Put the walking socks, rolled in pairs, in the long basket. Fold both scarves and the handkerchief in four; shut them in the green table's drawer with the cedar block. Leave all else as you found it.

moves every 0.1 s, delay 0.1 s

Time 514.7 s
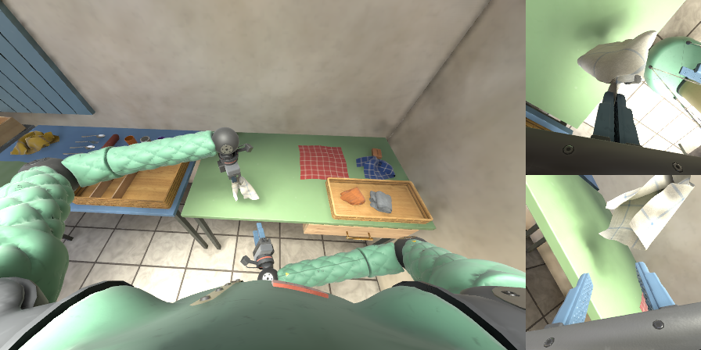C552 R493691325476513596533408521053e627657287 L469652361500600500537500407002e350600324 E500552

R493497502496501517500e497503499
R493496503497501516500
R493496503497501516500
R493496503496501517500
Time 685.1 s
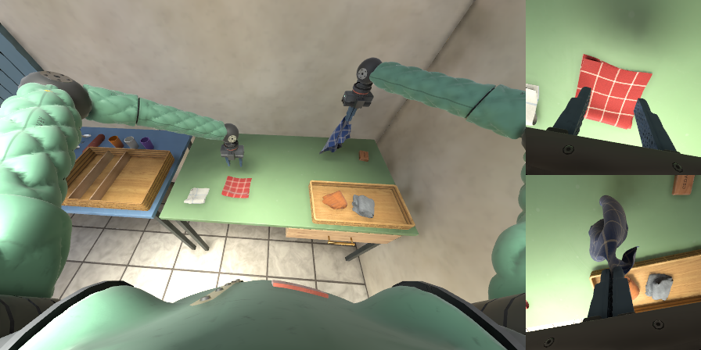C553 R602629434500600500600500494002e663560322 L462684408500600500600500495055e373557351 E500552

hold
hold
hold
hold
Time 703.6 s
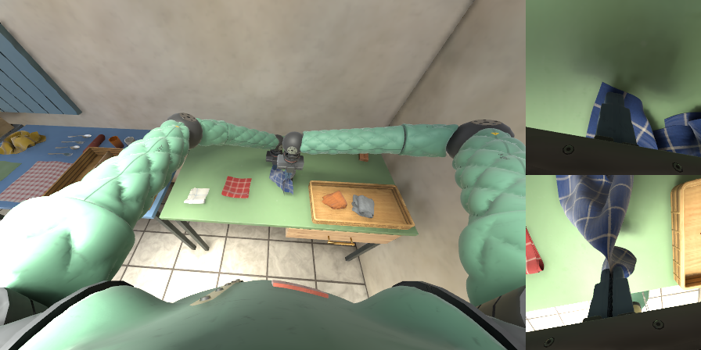C553 R529670381500600500600500494002e642578338 L517717429500600500599500484000e433591363 E500552

R499487520 L489500499500498500500
R499488521 L488500499500498500500e503506498
R500490522 L486500499500498500500
R501490524 L485500500501497500500
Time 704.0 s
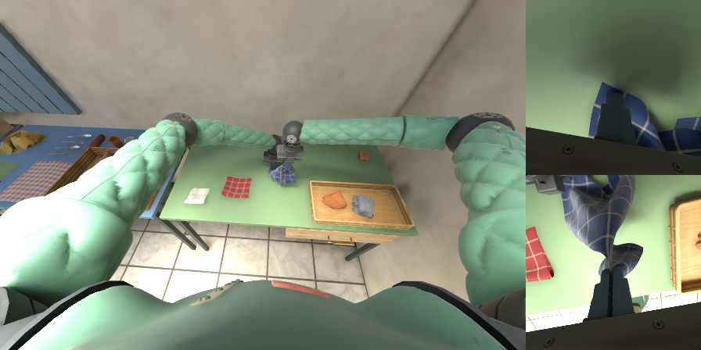C553 R530665391500600500600500494002e640575340 L514717429500600500599500487000e430590363 E500552

R501490526 L484500500501497500500
R501491527 L484500500500497501500
R502492527e487497510 L482500500
R503493526 L481500499500498500500
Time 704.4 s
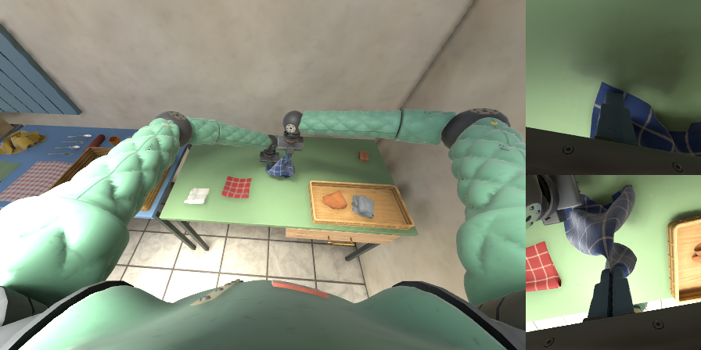C553 R530662402500600500600500494002e637573343 L508717429500600500600500491000e425589363 E500552

R503494523 L480500499500497500500
R502497519 L479500500500497500500e496506498
R503502516 L478500500500496500500e496505498
R504508514 L476500500500495500500e493506497
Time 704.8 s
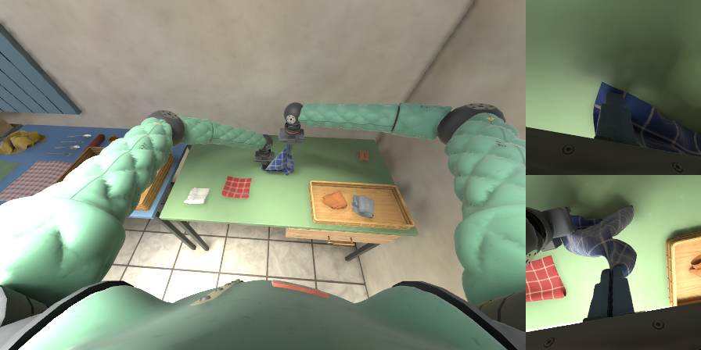C553 R532660412500600500600500494002e635572344 L500717430500600500600500494000e419587362 E500552

R505514511 L475500500500495500500e493507497
R505518508 L476500500500496500500
R504516505 L480500499500496500500
R503512503 L483500499
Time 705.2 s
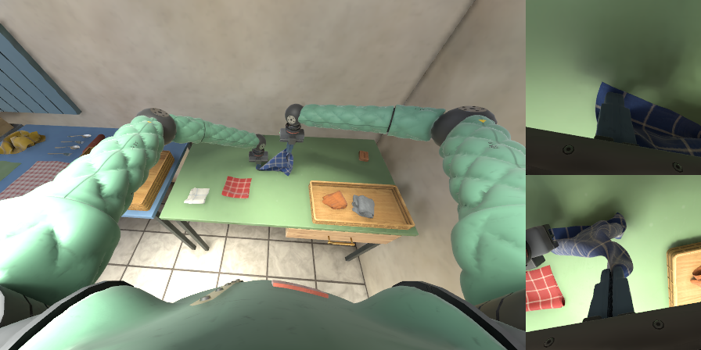C553 R535667417500600500600500494002e633576345 L491717430500600500600500501000e412586361 E500552

R501505501
L495500499
hold
hold
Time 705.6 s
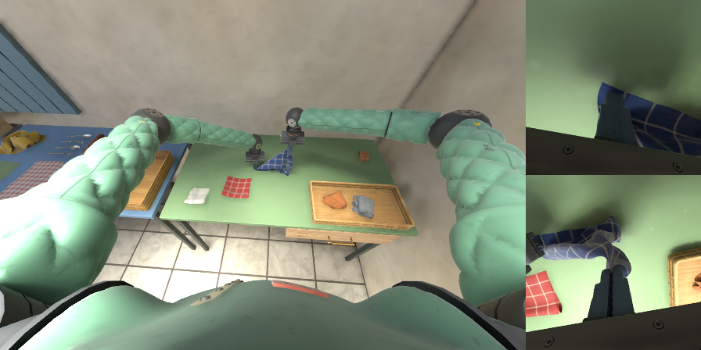C553 R535670418500600500600500494002e633577345 L488717430500600500600500503000e411586361 E500552

hold
hold
R498498499
hold
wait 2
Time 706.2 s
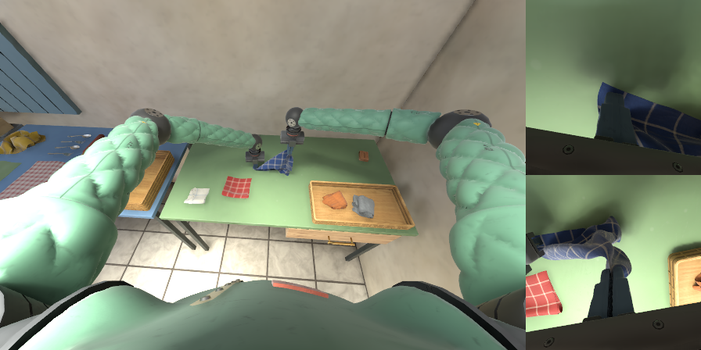C553 R535670418500600500600500494002e633577345 L488717430500600500600500503000e411586361 E500552

hold
R498499494
R498500488
R498503482e499503500
R497504478
R497506474
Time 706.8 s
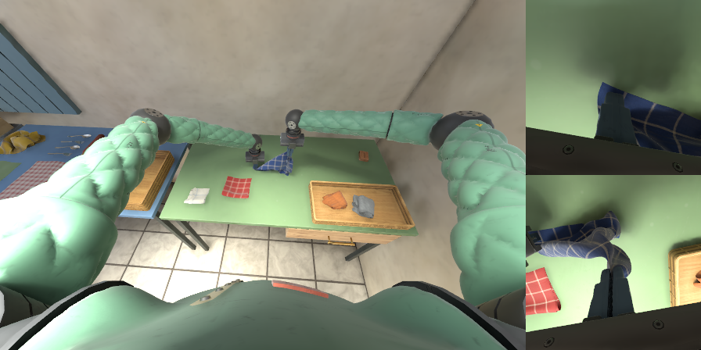C553 R535671412500600501600500494002e635577343 L488717430500600500600500503000e411586361 E500552

R496508472
R495509472
R495510474
R495512475e497508500
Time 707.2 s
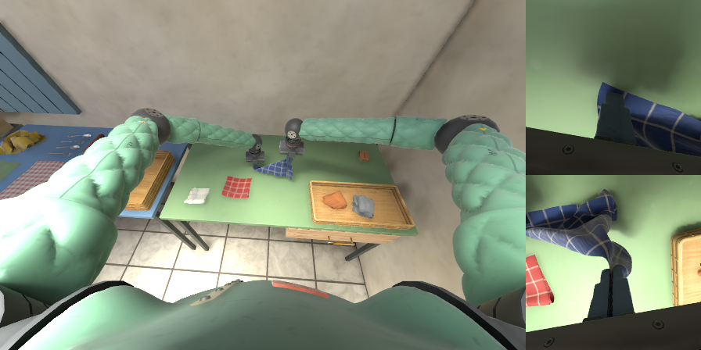C553 R533675402500600501600500494002e638580341 L488717430500600500600500503000e411586361 E500552

R495513475499500499500
R495513476
R494516476
R493518477
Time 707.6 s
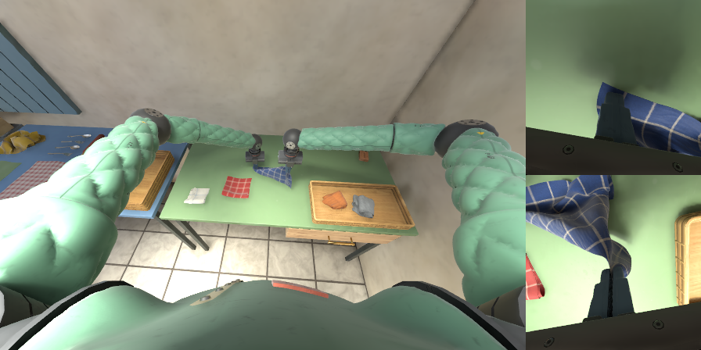C553 R532681391501600500600499494002e638583339 L488717430500600500600500503000e411586361 E500552

R493519478
R493519480
R493520480e492513501
R492520481
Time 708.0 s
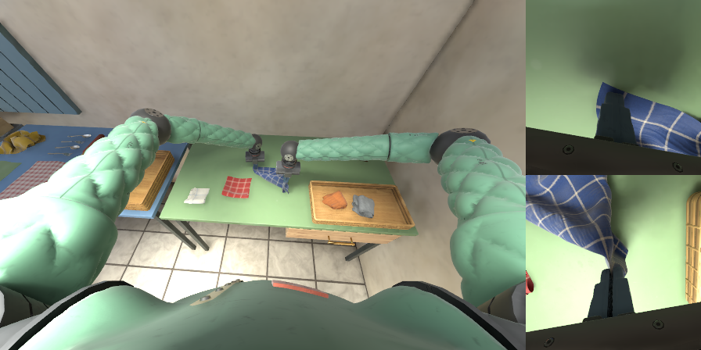C553 R529690383501600500600499494002e637589338 L488717430500600500600500503000e411586361 E500552

R491519483
R490521483
R490521484
R490520487
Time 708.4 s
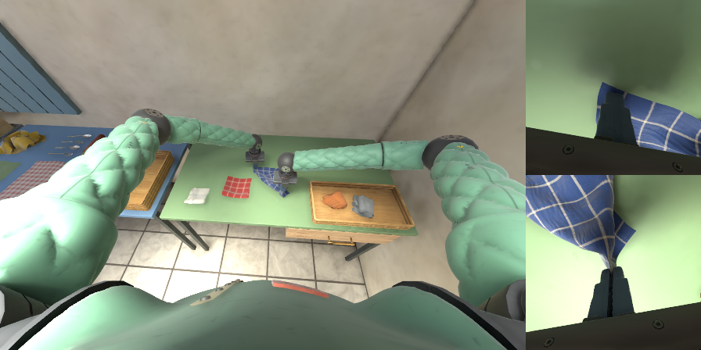C553 R525700376501600500600499494002e634595338 L488717430500600500600500503000e411586361 E500552

R491519488e488513503
R492514491
R494509494
R497504496
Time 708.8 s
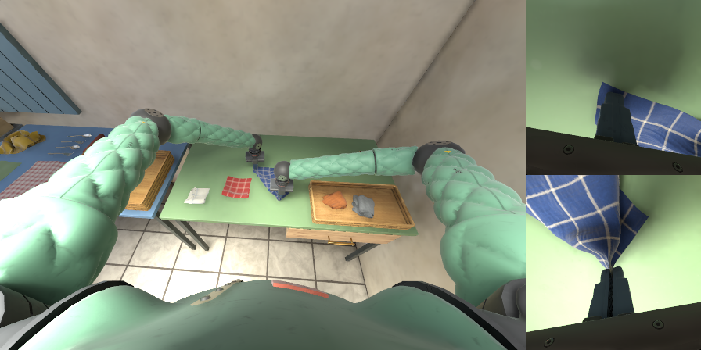C553 R522707371501600500600499494002e631599338 L488717430500600500600500503000e411586361 E500552

hold
hold
hold
L498496499
L499492499501500501500
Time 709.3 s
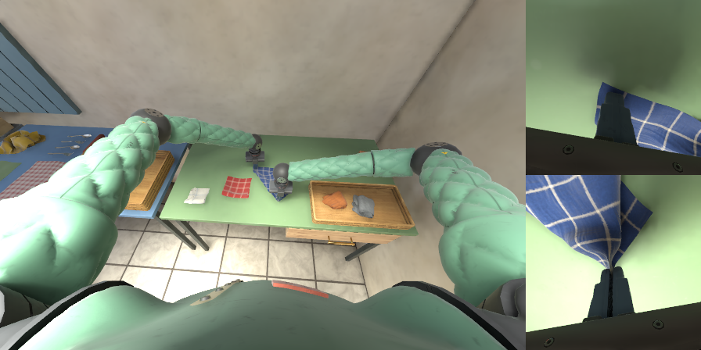C553 R522708371500600500600499494002e631599338 L488717430500600500600500503000e411586361 E500552

R499499499 L501487500
L503483499500501500511
L505482498500501500500
L509482497500501500515
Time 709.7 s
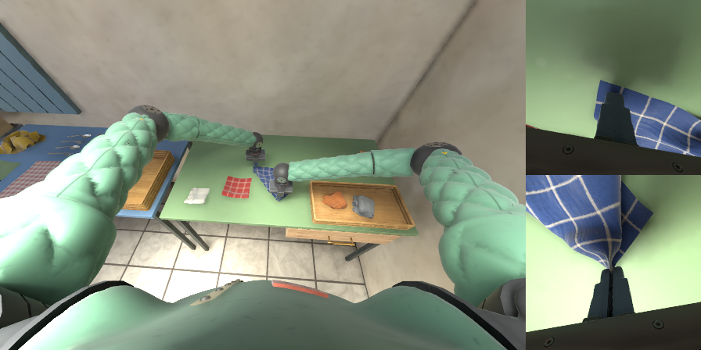C553 R522708371501600500600499494002e631599338 L489712430500600500600500502005e410583362 E500552

L514483497500502500500e514497503
L517484497500502500510e518498504
L520487496e519501503
L521489495500501500508
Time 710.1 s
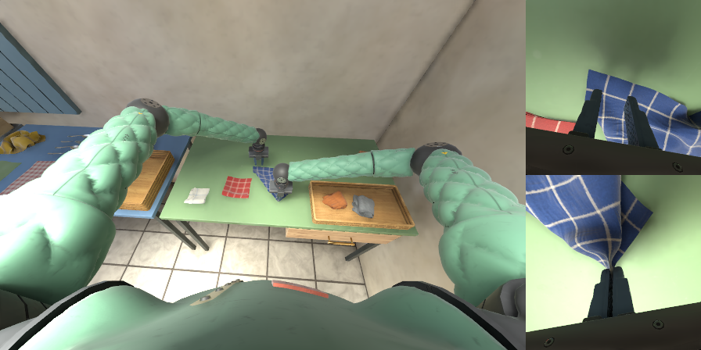C553 R522708371501600500600499494002e631600338 L496705429499600500600501500030e413578364 E500552

L520492495
L519494495500501500505
L519496495500502500500
L519496495500502500505
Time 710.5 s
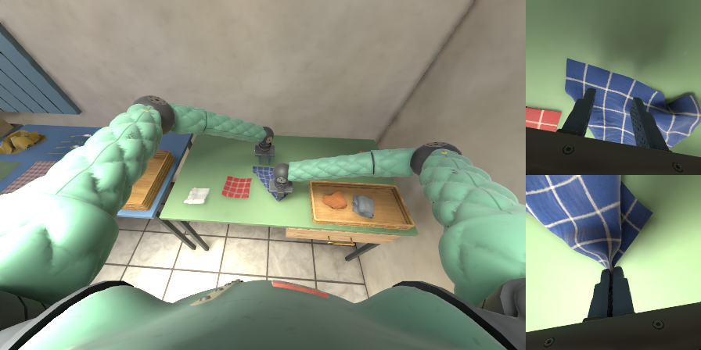C553 R522708371501600500600499494002e631600338 L505703428499600500600501498043e419578364 E500552

L520497495e523508501
L519497495500501500504e524508501
L519497495e522509500
L517498496501501500500e520510499
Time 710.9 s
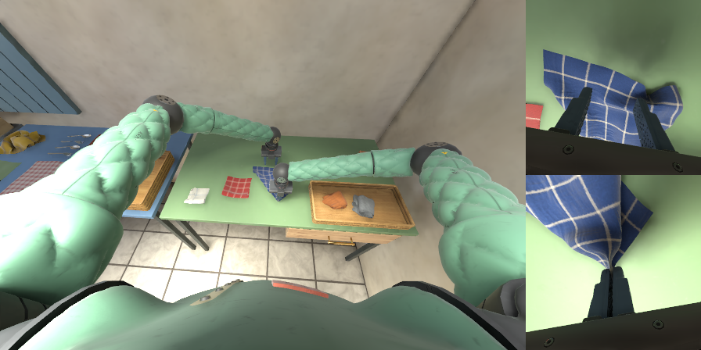C553 R522708371501600500600499494002e631600338 L513702426499600500600501496052e425578365 E500552

L514499496e518511499
L509498497e515509499
L504498498
hold
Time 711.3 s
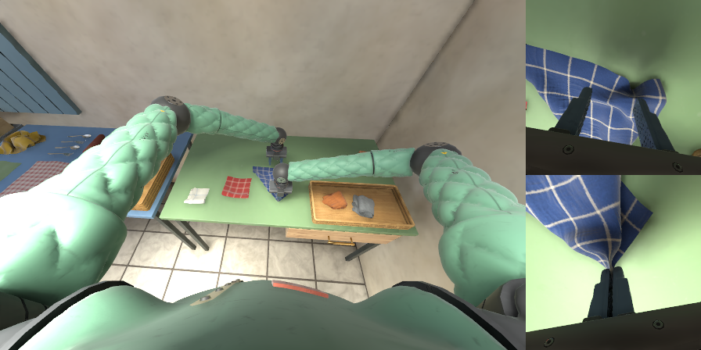C553 R522708371501600500600499494002e631599338 L519702425499600501600501495052e428579366 E500552

hold
hold
L499499496
L500500493500501499500
L500502490
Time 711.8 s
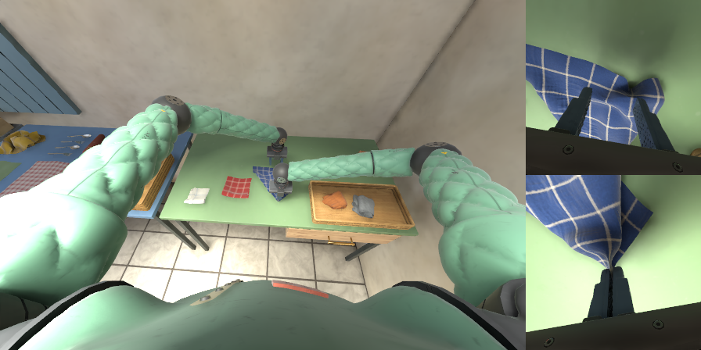C553 R522708371501600500600499494002e631599338 L519702424499600500600501495052e428579366 E500552

L500503489
L500505489
L500506489
L500507490499500500500
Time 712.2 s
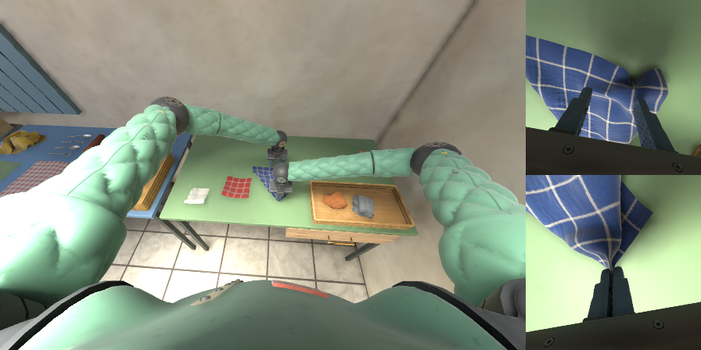C553 R522708371501600500600499494002e631600338 L520704420500600500600500494052e427580365 E500552

L500507491
L500509494500501499500
L499510495e510513498
L498511496500500500500
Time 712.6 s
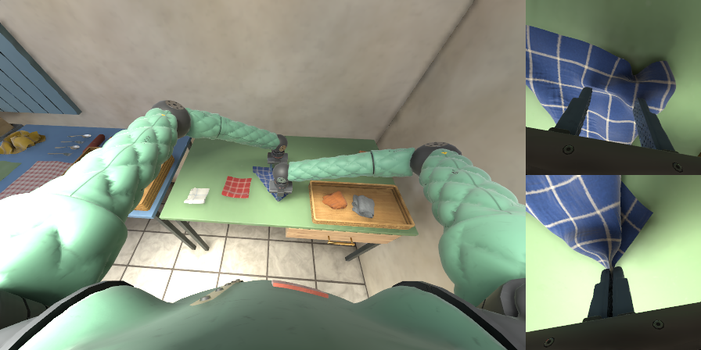C553 R522708371501600500600499494002e631600338 L520708418500600500600500494052e427582365 E500552

L500510497
L499511497
L499509497
L499506498
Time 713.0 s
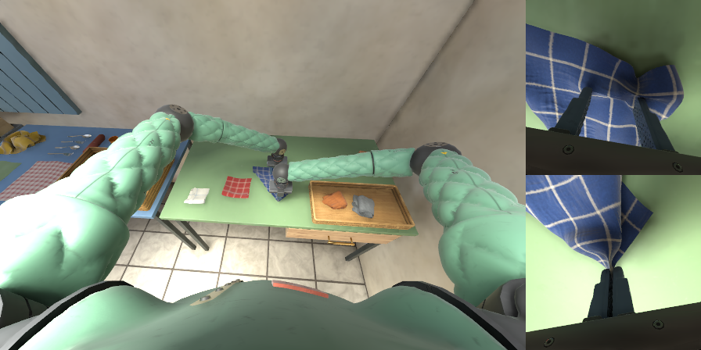C553 R522708371501600500600499494002e631600338 L520714417500600499600500494052e429586364 E500552

L499504499
hold
L500499498
hold
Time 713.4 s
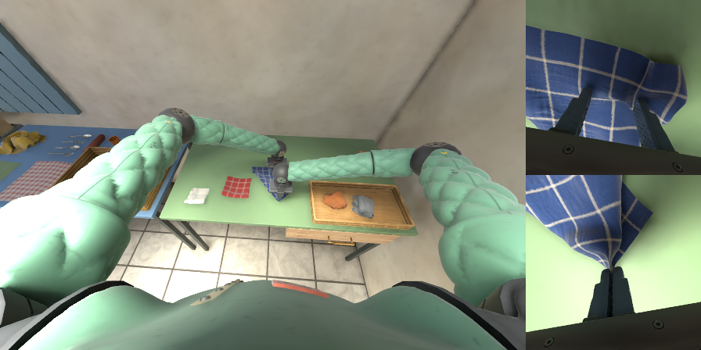C553 R522708371501600500600499494002e631600338 L520716417500600499600500494052e430587364 E500552

hold
L499499499
L499500499
L499501499
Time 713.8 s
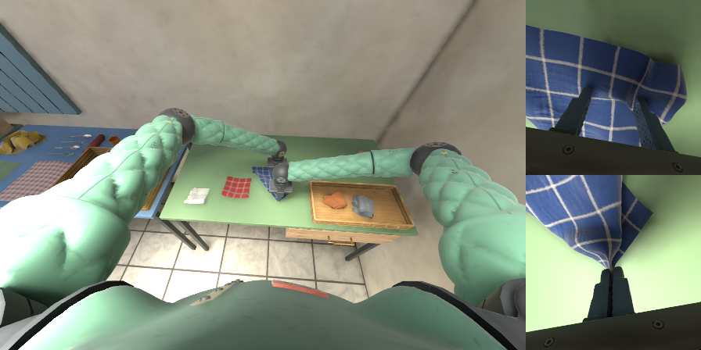C553 R522708371501600500600499494002e631600338 L520716416500600499600500494052e430588364 E500552

L499501499
L499502498500500500503
L499502498500500500503
L499501499500500500503
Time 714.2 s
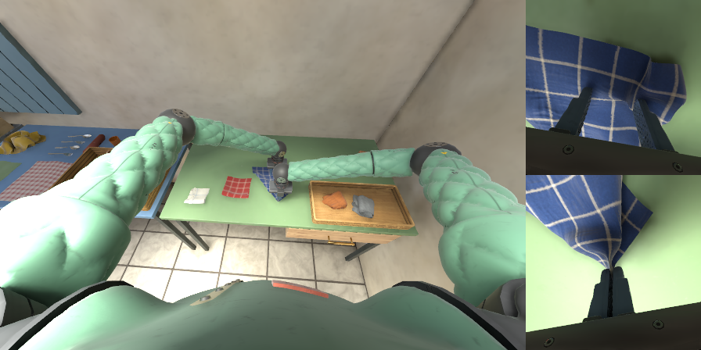C553 R522708371501600500600499494002e631600339 L520717417501600500600499494055e430588364 E500552

L499501499500500501497
hold
L498502499
hold
hold
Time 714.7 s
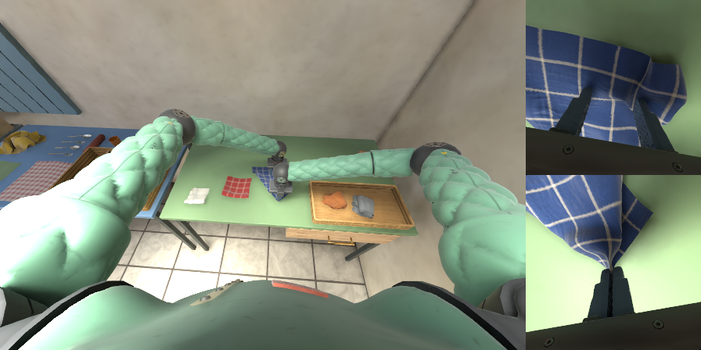C553 R522708371501600500600499494002e631600339 L520717417501600499600499494052e430588364 E500552

L498499499
L498496499501500501503
L499492499
L499488500
L499486501
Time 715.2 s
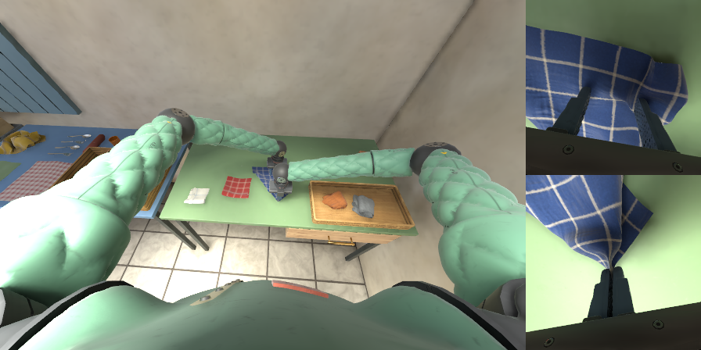C553 R522708371501600500600499494002e631600338 L520715416500600500600500494055e429586364 E500552

L498486503
L498486507
L498488510500499500500
L498491511
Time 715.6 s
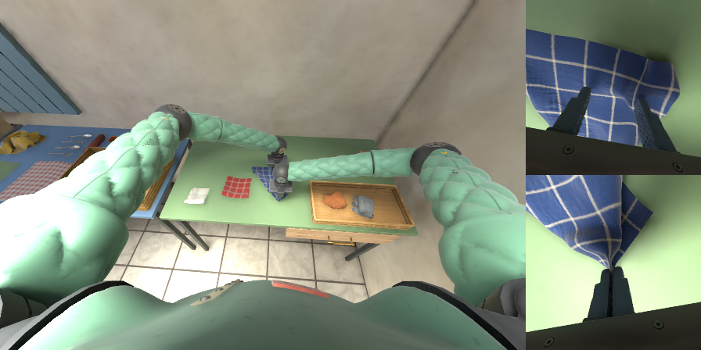C553 R522708371501600500600499494002e631600338 L520710419500600500600500494055e428584365 E500552

L498495511e512506499
L498498510
L498499510
L498500507
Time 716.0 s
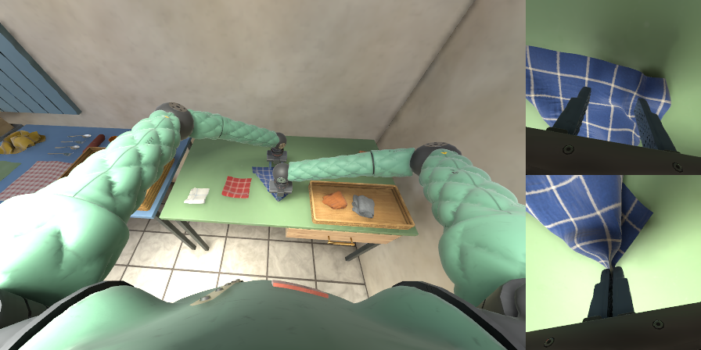C553 R522708371501600500600499494002e631600338 L519708424500600500600500495055e430584364 E500552

L499499505
L499499502
hold
hold
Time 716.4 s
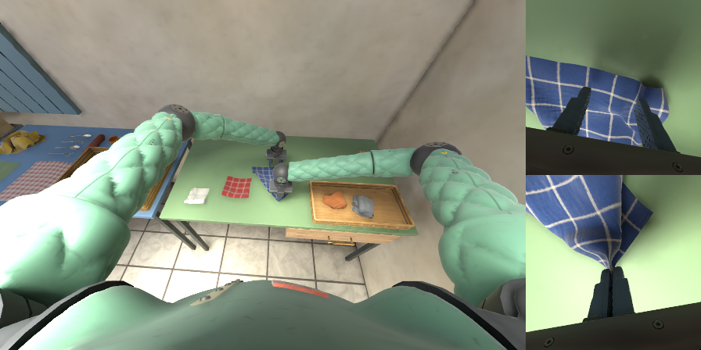C553 R522708371501600500600499494002e631600338 L519709426500600500600500495055e431585364 E500552

hold
L499499500
L499501500
L499504499
L499505500
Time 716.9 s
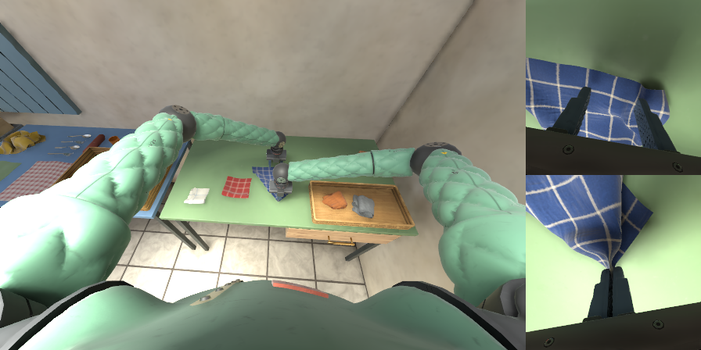C553 R522708371501600500600499494002e631600338 L519710427500600500600500495055e431586364 E500552

L499506500
L499507500500499500500
L499508499
L499506499
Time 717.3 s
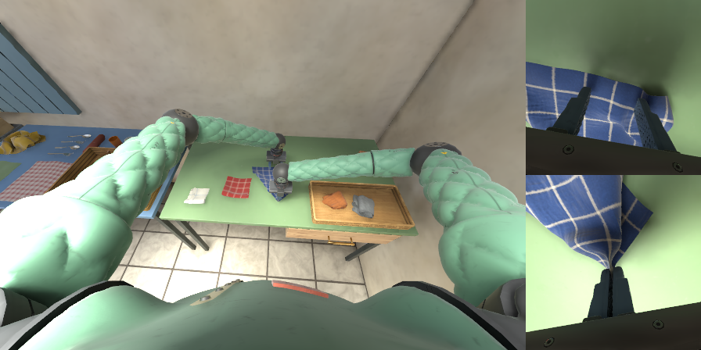C553 R522708371501600500600499494002e631600338 L519714427500600500600500495055e433589363 E500552

L500504499
L500502500
hold
L499499499
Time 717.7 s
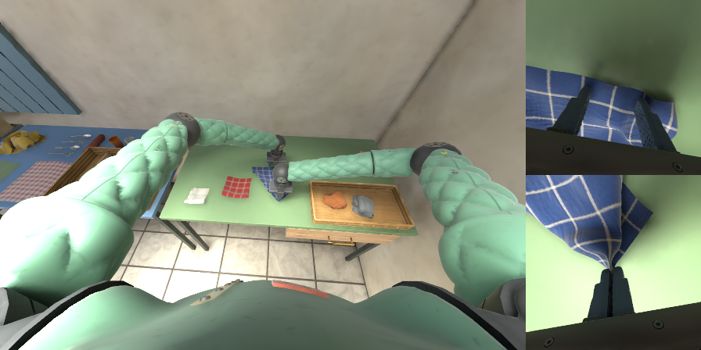C553 R522708371501600500600499494002e631600338 L519716427500600500600500495055e433591363 E500552

hold
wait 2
L499499499
L499500499
L499501499
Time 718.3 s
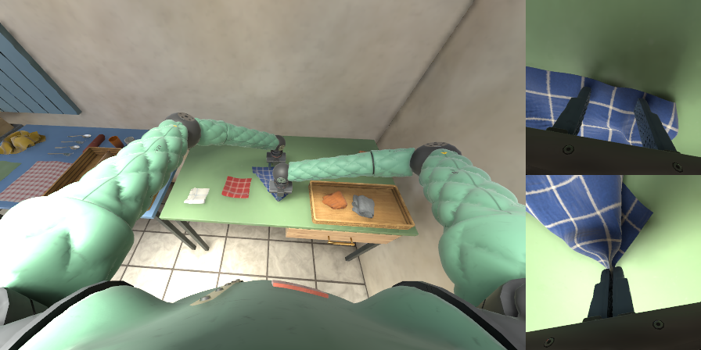C553 R522708371501600500600499494002e631600338 L519716427500600500600500495055e434591363 E500552

L499502499
L499502498501500500497
L499502498501500500496
hold
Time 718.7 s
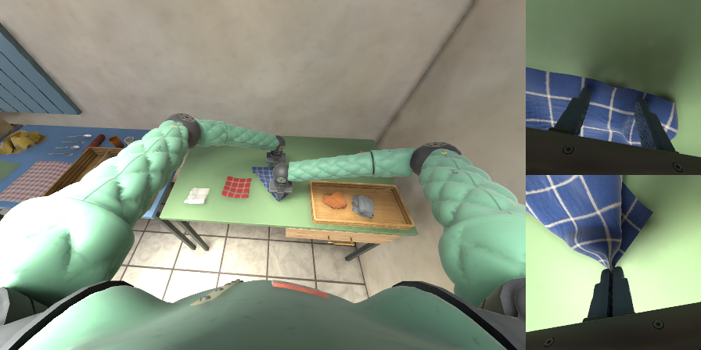C553 R522708371501600500600499494002e631600339 L519717428500600501600500495051e434591363 E500552

L499502498500500500503
hold
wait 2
L499502498500500500492
hold
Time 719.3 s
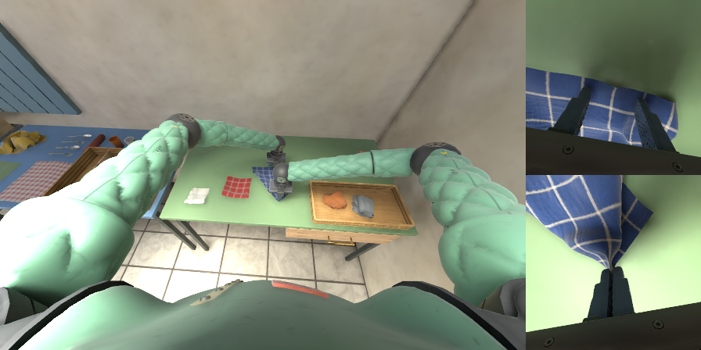C553 R522708371501600500600499494002e631600339 L519717428500600501600500495054e434591363 E500552

L499501498
hold
L499501499500500500492
hold
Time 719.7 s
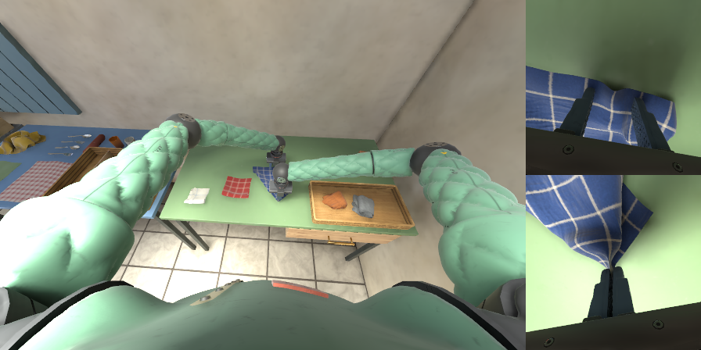C553 R522708371501600500600499494002e631600339 L519717428500600501600500495038e434591363 E500552

hold
hold
L499501498500500500492
hold
hold
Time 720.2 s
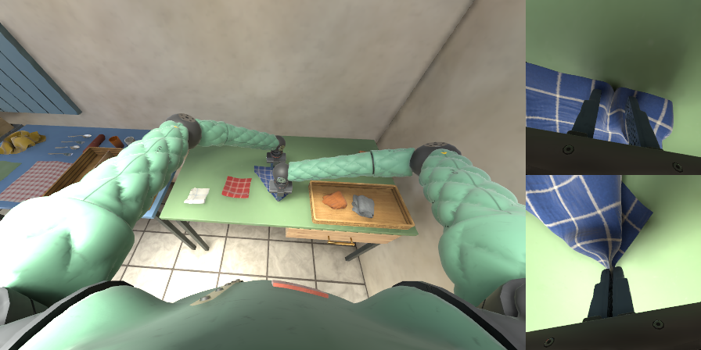C553 R522708371501600500600499494002e631600339 L519717428500600500600500496030e434591363 E500552

hold
L499501498500500500492
hold
hold
hold
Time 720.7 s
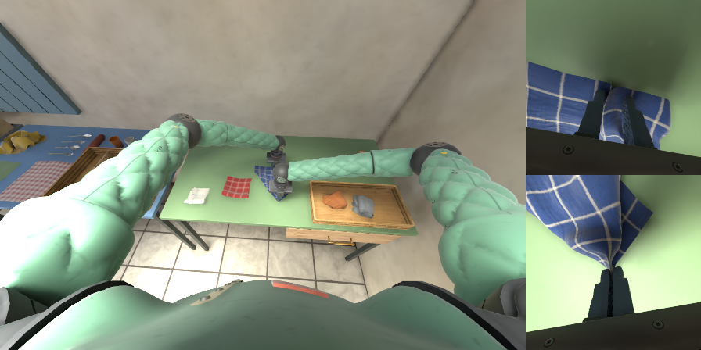C553 R522708371501600500600499494002e631600339 L519717428500600500600500496023e434591363 E500552

L498502498500500500492
hold
L499501498
hold
L499501498500500500492
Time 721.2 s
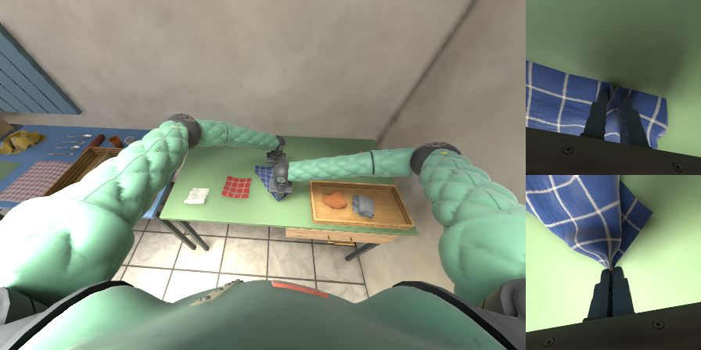C553 R522708371501600500600499494002e631600339 L519717428500600500600500496015e434592363 E500552

L498502498500500500492
hold
L499501498
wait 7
L499502498
hold
L499501498
hold
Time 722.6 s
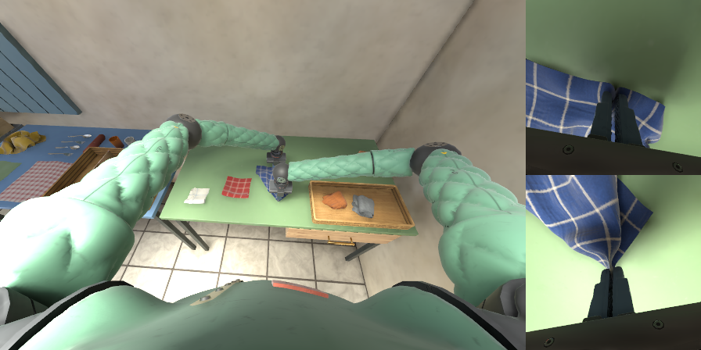C553 R522708371501600500600499494002e631600339 L519717428500600500600500496006e434592363 E500552

hold
hold
hold
hold
hold
hold
hold
L499502498
hold
L499501498
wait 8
L499502498
hold
L499501498
hold
hold
hold
hold
hold
hold
hold
L499502498
hold
L499501498
hold
hold
hold
hold
hold
hold
hold
L499502498
hold
L499501498
hold
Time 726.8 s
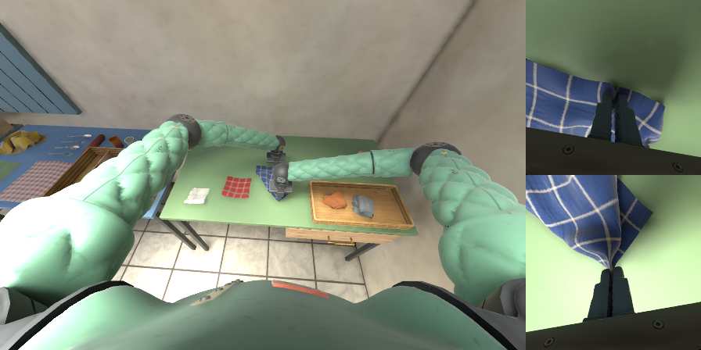C553 R522708371501600500600499494002e631600339 L519717428500600500600500496006e434592363 E500552

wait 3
L499500498
hold
L499499498
hold
L499498498500500500495
hold
L499497498
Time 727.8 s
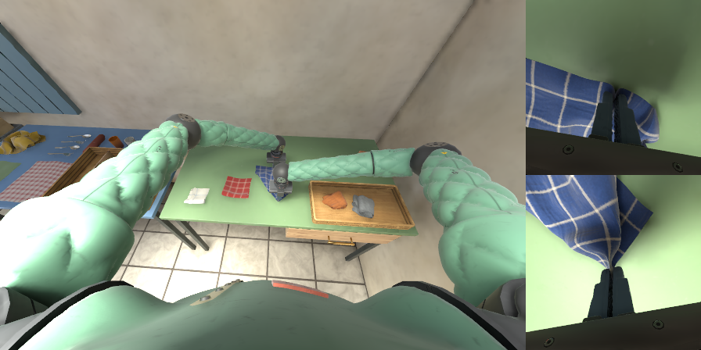C553 R522708371501600500600499494002e631600338 L519717427500600500600500496002e433592362 E500552

hold
L499496499
L499495499
hold
